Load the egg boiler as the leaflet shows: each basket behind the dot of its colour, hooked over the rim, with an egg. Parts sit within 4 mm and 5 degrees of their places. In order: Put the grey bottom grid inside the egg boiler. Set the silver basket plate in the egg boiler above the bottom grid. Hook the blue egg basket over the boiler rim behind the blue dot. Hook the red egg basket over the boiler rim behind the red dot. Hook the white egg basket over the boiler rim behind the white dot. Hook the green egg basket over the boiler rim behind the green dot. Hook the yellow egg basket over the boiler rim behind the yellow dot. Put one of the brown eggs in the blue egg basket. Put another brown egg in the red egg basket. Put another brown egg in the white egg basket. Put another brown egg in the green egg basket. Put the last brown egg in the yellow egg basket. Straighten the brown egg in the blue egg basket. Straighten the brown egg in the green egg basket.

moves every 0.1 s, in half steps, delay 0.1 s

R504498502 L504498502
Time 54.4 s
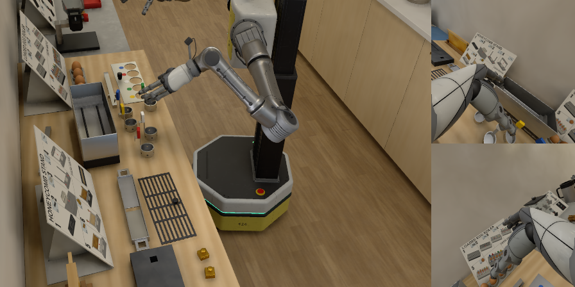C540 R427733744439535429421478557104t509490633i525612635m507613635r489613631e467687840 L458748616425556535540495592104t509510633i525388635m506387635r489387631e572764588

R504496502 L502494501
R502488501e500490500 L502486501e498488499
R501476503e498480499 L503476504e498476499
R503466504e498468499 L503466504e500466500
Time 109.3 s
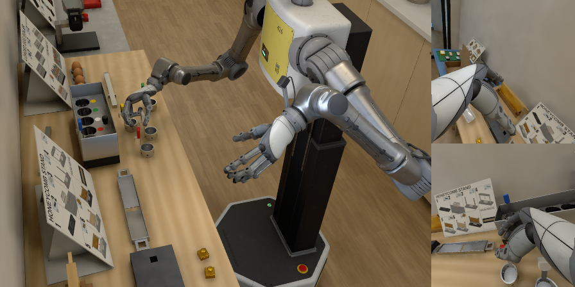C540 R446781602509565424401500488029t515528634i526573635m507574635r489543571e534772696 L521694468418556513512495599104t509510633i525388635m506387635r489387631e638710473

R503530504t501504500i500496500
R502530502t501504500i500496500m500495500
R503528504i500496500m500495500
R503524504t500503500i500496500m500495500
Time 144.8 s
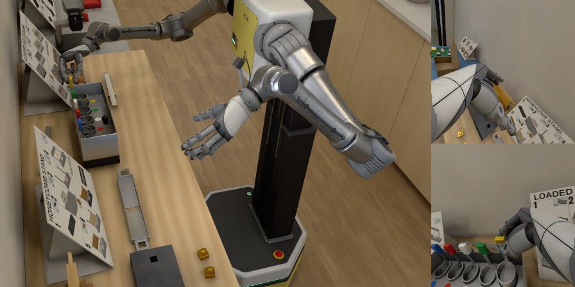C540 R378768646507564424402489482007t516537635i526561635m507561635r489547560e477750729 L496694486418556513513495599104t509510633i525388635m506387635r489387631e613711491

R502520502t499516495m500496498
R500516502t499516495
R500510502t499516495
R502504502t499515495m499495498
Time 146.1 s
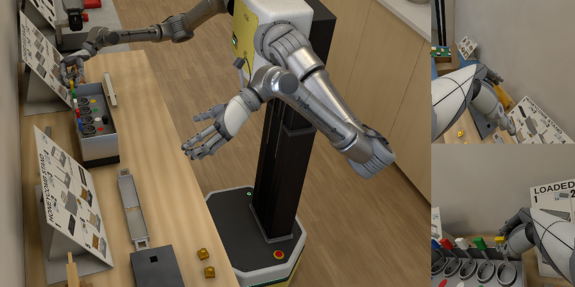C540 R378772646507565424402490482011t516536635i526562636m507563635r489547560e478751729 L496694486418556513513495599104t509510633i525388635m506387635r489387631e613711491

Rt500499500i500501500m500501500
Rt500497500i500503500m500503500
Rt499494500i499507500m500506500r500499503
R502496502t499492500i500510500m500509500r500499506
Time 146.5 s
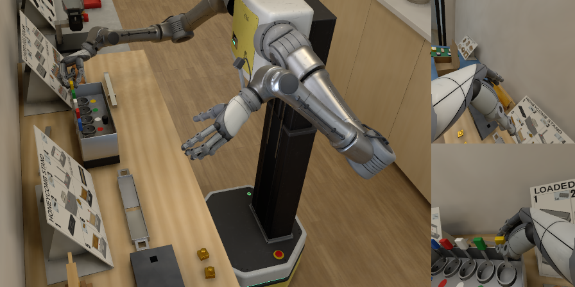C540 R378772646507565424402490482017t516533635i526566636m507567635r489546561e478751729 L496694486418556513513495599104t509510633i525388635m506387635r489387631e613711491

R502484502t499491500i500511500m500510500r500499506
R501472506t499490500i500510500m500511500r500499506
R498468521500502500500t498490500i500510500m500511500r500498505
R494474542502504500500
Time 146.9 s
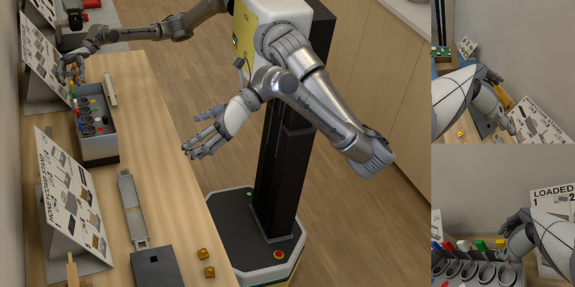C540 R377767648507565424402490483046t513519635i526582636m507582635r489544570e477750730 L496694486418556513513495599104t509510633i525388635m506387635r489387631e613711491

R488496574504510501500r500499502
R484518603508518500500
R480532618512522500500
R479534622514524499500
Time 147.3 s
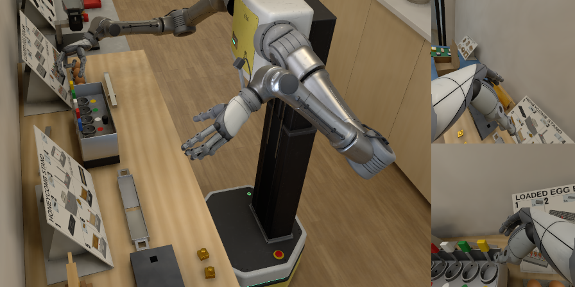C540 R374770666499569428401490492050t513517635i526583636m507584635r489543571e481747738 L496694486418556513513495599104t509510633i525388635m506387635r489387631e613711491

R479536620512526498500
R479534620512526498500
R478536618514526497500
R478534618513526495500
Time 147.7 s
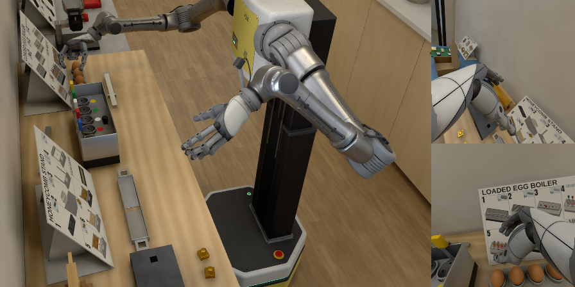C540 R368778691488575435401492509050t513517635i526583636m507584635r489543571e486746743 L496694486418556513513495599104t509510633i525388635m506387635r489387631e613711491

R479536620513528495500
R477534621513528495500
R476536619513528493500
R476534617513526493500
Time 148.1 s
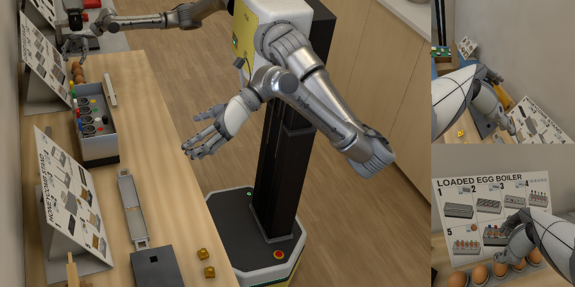C540 R363787719479582446405495529050t513517635i526583636m507584635r489543571e486744744 L496694487418556513513495599104t509510633i525388635m506387635r489387631e613711491

R479536612511522496500
R483536599509516496500
R488534564506510497500
R495530527
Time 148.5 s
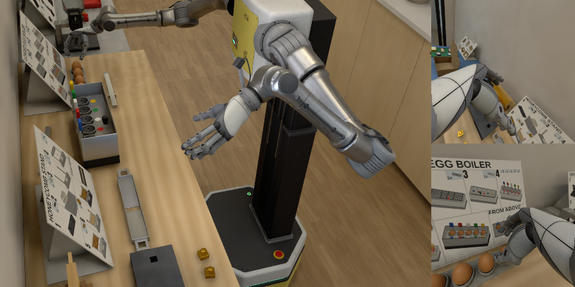C540 R359793736477584452407496538050t513517635i526583636m507584635r489543571e482741744 L496694487418556513513495599104t509510633i525388635m506387635r489387631e613711491

R501522504
R500508500
hold
hold
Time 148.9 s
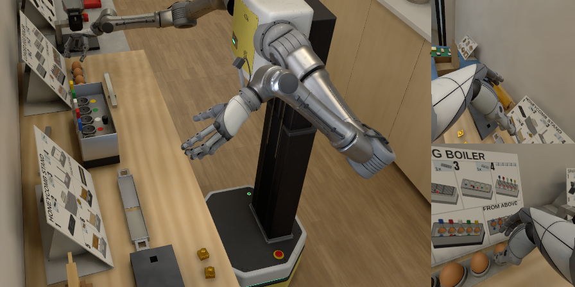C540 R359796737476585452408496538050t513517635i526583636m507584635r489543571e481742743 L496694487418556513513495599104t509510633i525388635m506387635r489387631e613711491

hold
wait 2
R504498497
hold
hold
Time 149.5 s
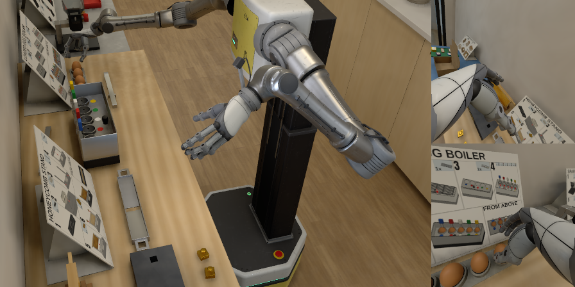C540 R359796736476585452408496538050t513517635i526583636m507584635r489543571e482742743 L496694487418556513513495599104t509510633i525388635m506387635r489387631e613711491

hold
R502510500
R504520501
R504528501
R502528502
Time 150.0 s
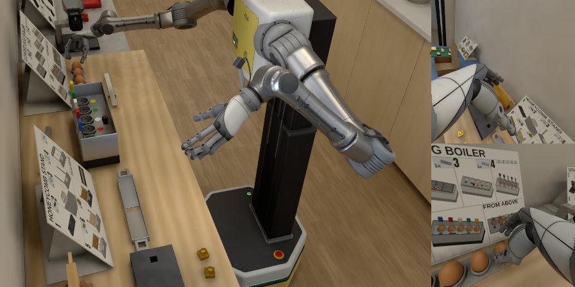C540 R359800736477585452408496538050t513517635i526583636m507584635r489543571e481743742 L496694487418556513513495599104t509510633i525388635m506387635r489387631e613711491

R502524500
R502518500
R502510502
R502504502
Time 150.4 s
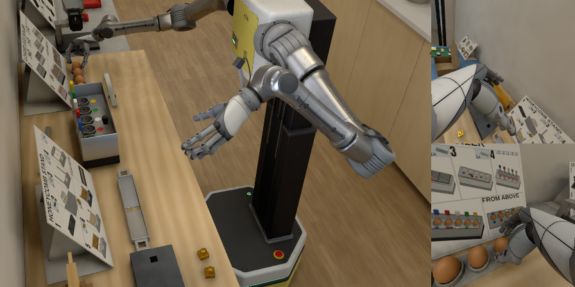C540 R359805736477585452408496538050t513517635i526583636m507584635r489543571e480744740 L496694487418556513513495599104t509510633i525388635m506387635r489387631e613711491

hold
hold
hold
Rt501506500i500495500m500496500
R502496500t501508500i500494500m500495500
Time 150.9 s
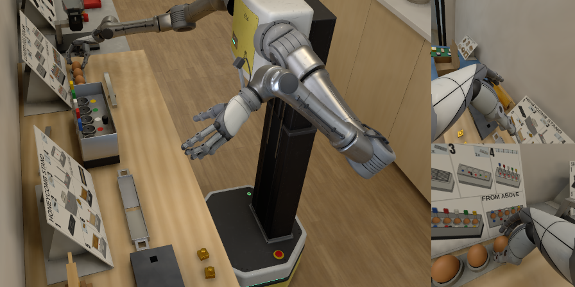C540 R359805736476585452408496538048t513519635i526582636m507583635r489543571e480744740 L496694487418556513513495599104t509510633i525388635m506387635r489387631e613711491

R502494500t501508500i500494500m500495500
R502492500t501506500i500493500m500495500
R502480500t501506500i500493500m500495500
R502464500t501506500i500493500m500495500
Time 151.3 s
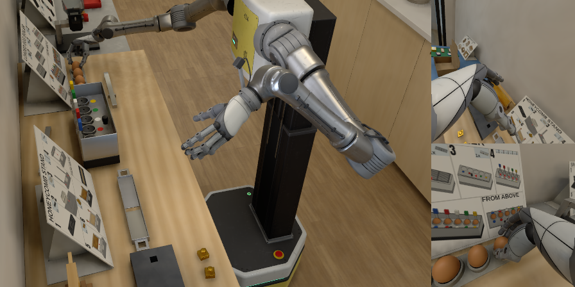C540 R359803736476585452408496538031t515528635i526573636m507576636r489543571e481744740 L496694487418556513513495599104t509510633i525388635m506387635r489387631e613711491

R502432502500502502500t501506500i500493500m500495500
R504404499t501506500i500493500m500495500
R506380491500502500500t501506500i500493500m500495500
R509376476500504500500t501506500i499493500m500495500
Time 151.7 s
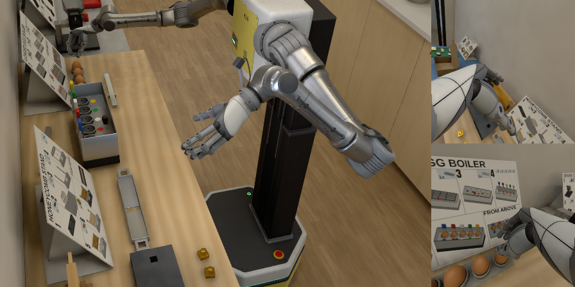C540 R360786736475585453408495540015t516535635i526564636m507570636r489543571e484741746 L496694487418556513513495599104t509510633i525388635m506387635r489387631e613711491

R519384449500508500500t501506500i499493500m500495500
R528404423500510498500t501506499i500493499m500495499
R537436397500510498500t501506500m500494500
R540462380500508500500t501505500m500495500
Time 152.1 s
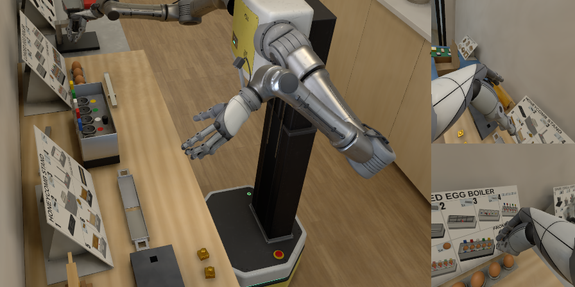C540 R365766722472585456412495546000t517543635i526556635m507563635r489543571e487742747 L496694487418556513513495599104t509510633i525388635m506387635r489387631e613711491

R544486373500508500500m500495500
R544496371500508498500m500495500
R544502371500508498500m500495500
R544502371500506498500t501506498i499497499m500499499r500500499e492542436
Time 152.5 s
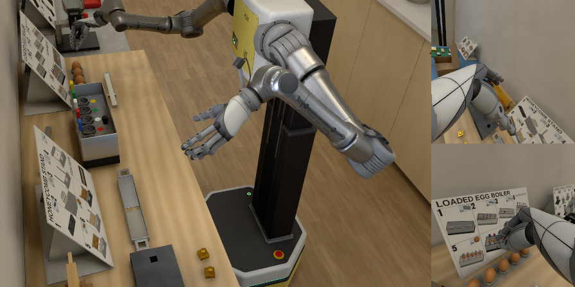C540 R373764697469586458415495552000t517545635i526556636m507557636r489543571e488753735 L496694486418556513513495599104t509510633i525388635m506387635r489387631e613711491

R546500371500506498500t501509497i498495499m500499498r500500497e489538433
R546500371500506498500t501508497r500500497e485536423
R544502371500508498500t500504499i499496499m500500499r500500497e483536416
R544502371502508498500m500500501r500500497e482532410
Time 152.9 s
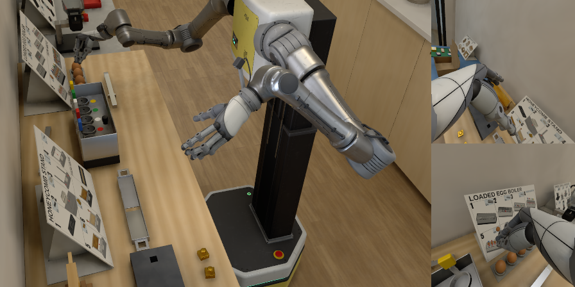C540 R382764671467586460418495557000t518546634i526556636m507557634r489543568e486761721 L496694486418556513512495599104t509510633i525388635m506387635r489387631e613711491

R544502371502506498500m500500501r500501498e481528406
R544500371502506498500e483524401
R544500371500506498500t500503499i499497499e484518399
R544500373500508498500r500500501e486514397
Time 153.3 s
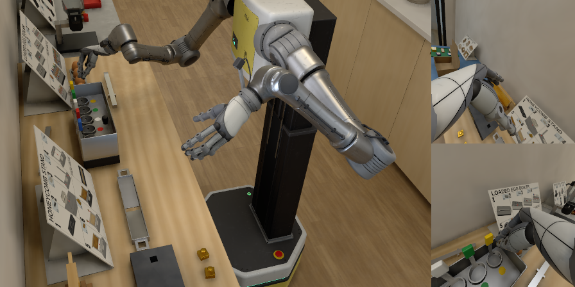C540 R392764641466586463422495562000t518546635i526556636m507557635r489544566e483766701 L496694486418556513512495599104t509510633i525388635m506387635r489387631e613711491

R544502373500508498500i499498499r500500502e489508394
R545500375502508500500e491504394
R545498375502508500500e493498393
R543500375500508498500e497494393
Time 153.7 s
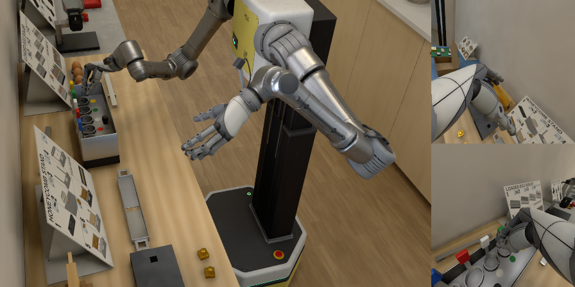C540 R401764615463587467426495567000t518546635i526556636m507557635r489544568e482767680 L496694486418556513512495599104t509510633i525388635m506387635r489387631e613711491

R543502375500506498500e502488394
R540510382500506498500e507484401
R526536405r500500499e512490428
R510562435500502500500e514496458
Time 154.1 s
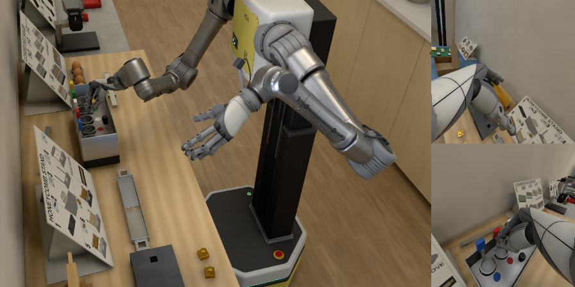C540 R407770593463587468429495570000t518546635i526556636m507557635r489544567e483765660 L496694486418556513513495599104t509510633i525388635m506387635r489387631e613710491

R498564468e511502486
R494546491
R496524503
R499510504
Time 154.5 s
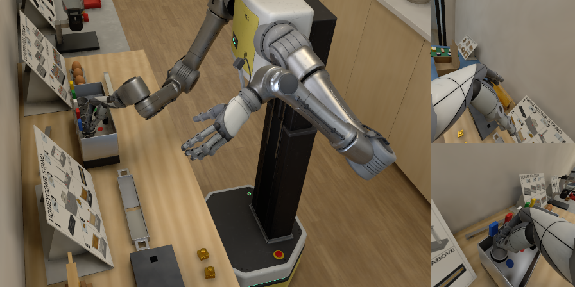C540 R406778590463587469429495570000t518546635i526556636m507557635r489544567e485765659 L496694486418556513513495599104t509510633i525388635m506387635r489387631e613710491

hold
hold
hold
hold
hold
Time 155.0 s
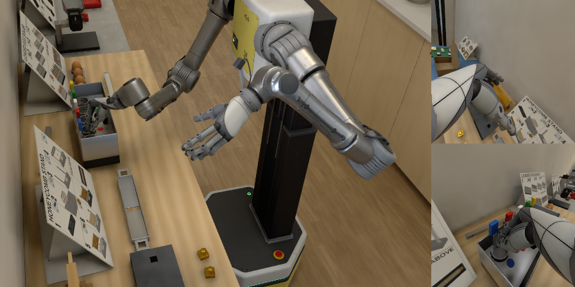C540 R406778590463587468429495570000t518546635i526556636m507557635r489544567e485765659 L496694486418556513513495599104t509510633i525388635m506387635r489387631e613710491

hold
R501498504
R501498506
hold
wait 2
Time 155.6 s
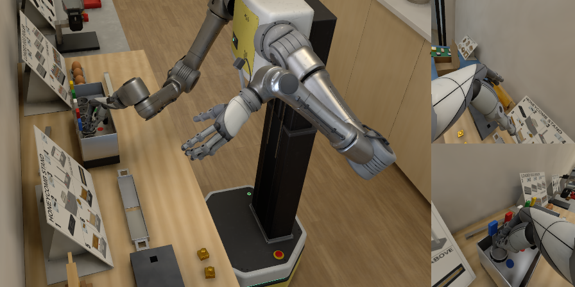C540 R406778590463587468429495570000t518546635i526556636m507557635r489544567e485766659 L496694486418556513513495599104t509510633i525388635m506387635r489387631e613710491

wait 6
R501484504i500498499
R501466504t499496500i501505501m500507501r500500501
R501442504t497482500i502517501m500518501r500499503
R498424513t496474500i501524500m500522500r500499504e473484489
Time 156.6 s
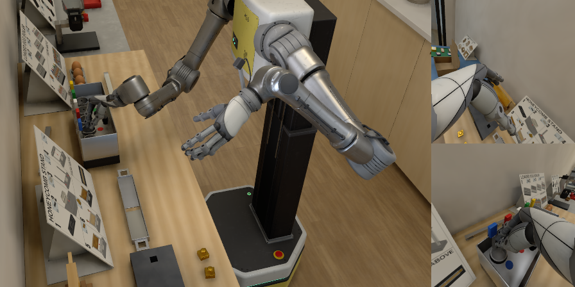C540 R406774590463587468429495570000t517544635i526559636m507561636r489544568e484765658 L496694486418556513513495599104t509510633i525388635m506387635r489387631e613710491

R490410541500496500500t496477499i499518499m500519499e465484511
R477410572500492500500i498512499e462488536
R469442604498490500500e474500566
R463482623498490500500t500499500e488512594
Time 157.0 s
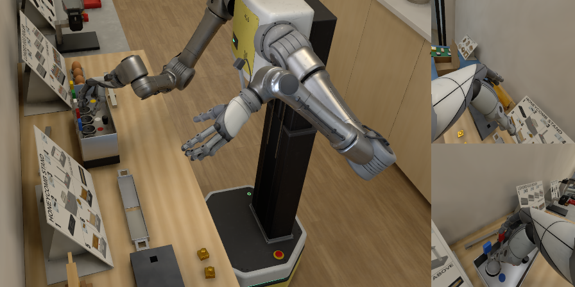C540 R403757600464587466426495567048t513518634i526582636m507583635r489543571e478763665 L496694486418556513513495599104t509510633i525388635m506387635r489387631e613710491

R461510634498490502500e503516607
R461518632500492502500e509514610
R460522630500492502500e515508609
R461522632498492500500e520502610
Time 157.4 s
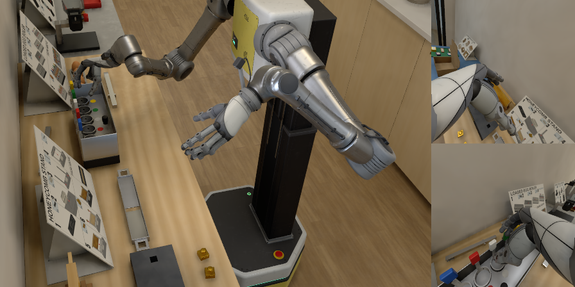C540 R393759629466587463421495562050t513518634i525584636m507584635r489543571e479766688 L496694486418556513513495599104t509510633i525388635m506387635r489387631e613711491

R461522632498492500500e524496610
R461522632498492502500e523492606
R461522632498490502500e524486601
R461522632498490502500e525482597
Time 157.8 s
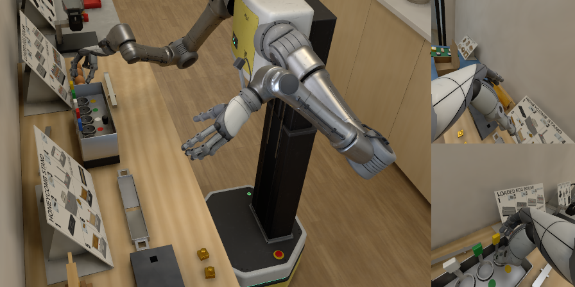C540 R385764656469586460417496556050t513518634i525584636m507584635r489543571e484764710 L496694486418556513513495599104t509510633i525388635m506387635r489387631e613711491

R461522632500492502500e524476591
R461524632500492502500e523472585
R461524634498492500500e520466580
R461524634498492500500e517462574
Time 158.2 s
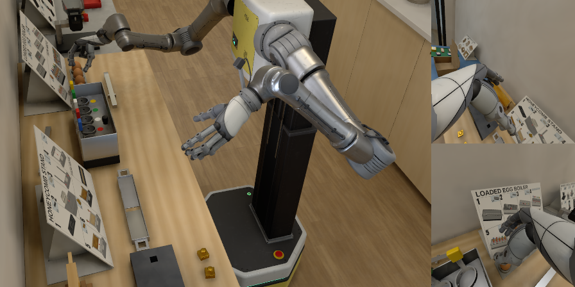C540 R377769682471586457414496550050t513518634i525584636m507584635r489543571e489758728 L496694486418556513513495599104t509510633i525388635m506387635r489387631e613711491

R461524632498492502500e511460567
R461524632498492502500e504456562
R461524632498492502500
R461524632500492502500
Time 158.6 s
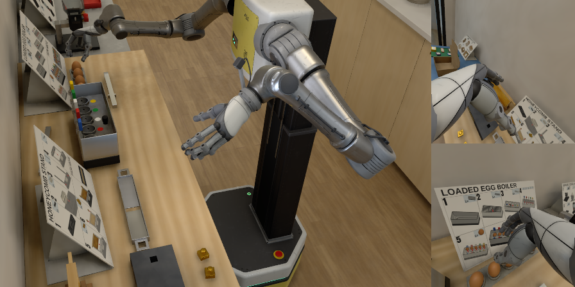C540 R368774709474585454410496544050t513518634i525584636m507584635r489543571e490749742 L496694487418556513513495599104t509510633i525388635m506387635r489387631e613711491

R460532630500494500500
R463542623498494500500
R472570597
R483590567500496502500
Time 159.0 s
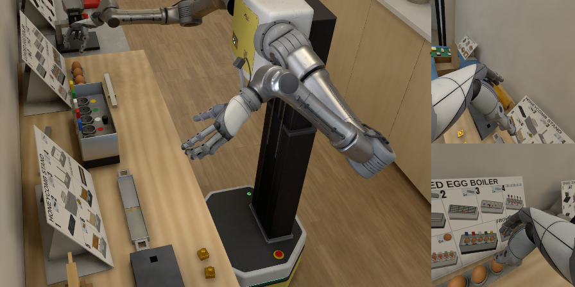C540 R361781731476584452408496540050t513518634i525584636m507584635r489543571e485740748 L496694487418556513513495599104t509510633i525388635m506387635r489387631e613711491

R492584532
R498556511
R502530500
R504512499
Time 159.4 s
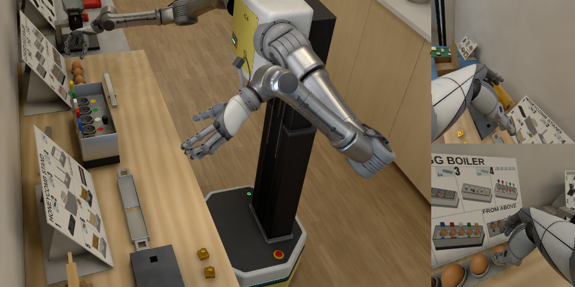C540 R359796737476584452408496538050t513518634i525584636m507584635r489543571e482741744 L496694487418556513513495599104t509510633i525388635m506387635r489387631e613711491

hold
hold
hold
hold
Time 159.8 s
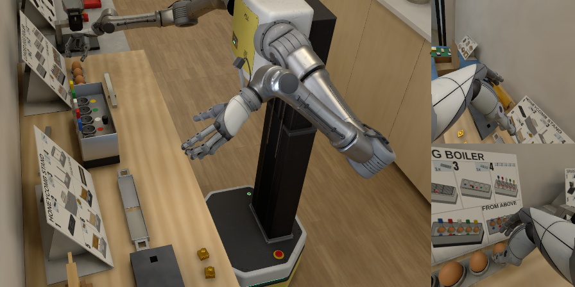C540 R360796737476585452408496538050t513518634i525584636m507584635r489543571e482741744 L496694487418556513513495599104t509510633i525388635m506387635r489387631e613711491

hold
R502498498
hold
R502498498
hold
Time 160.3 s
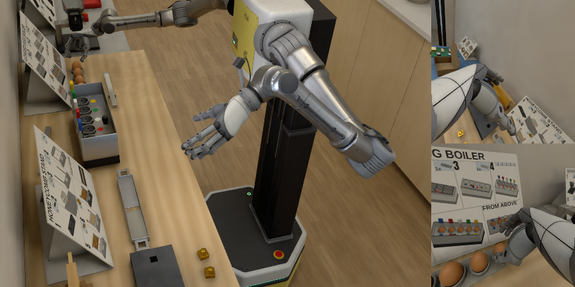C540 R359797737476585452408496539050t513518634i525584636m507584635r489543571e482741744 L496694487418556513513495599104t509510633i525388635m506387635r489387631e613711491

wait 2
R502508500t501504500i500496499m500497500
R502518500t501506500i500494499m500496500
R500526500i500495500m500496500
R500528500t501504500i500496500m500496500
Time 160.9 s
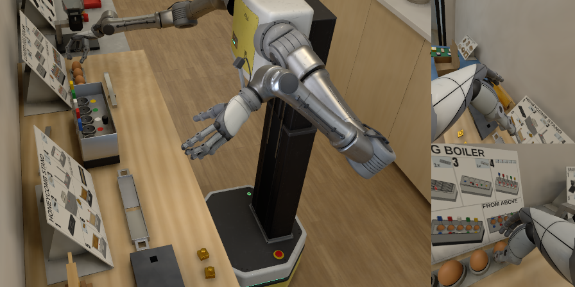C540 R359800737476585452408496538040t514523634i525578635m507580635r489543571e481742742 L496694487418556513513495599104t509510633i525388635m506387635r489387631e613711491

R502526500t501504500i500496500m500496500
R504522499i500496500m500496500
Rt501504500i500496500m500496500
R502502500t501504500i500496500m500496500
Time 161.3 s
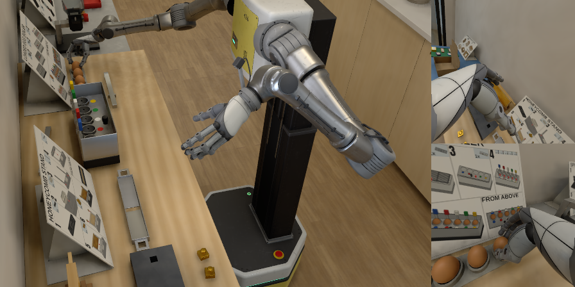C540 R359804737476584452408496538032t515526634i525574635m507576635r489543571e480743741 L496694487418556513513495599104t509510633i525388635m506387635r489387631e613711491

Rt500499500i500496500m500501500
Ri500496500
Ri500496500
Rt501506499i500500499m500497500
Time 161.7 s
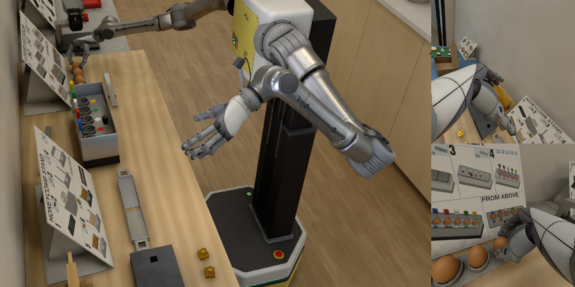C540 R359804736476585452408496538032t514525634i526569635m507577635r489543571e480743740 L496694487418556513513495599104t509510633i525388635m506387635r489387631e613711491

Rt501512498i500499499m500495499r500500497
Rt501508499i499500500m500497500
Rt500507499i499497500m500496499r500500497
Rt500507498i499496499r500500497
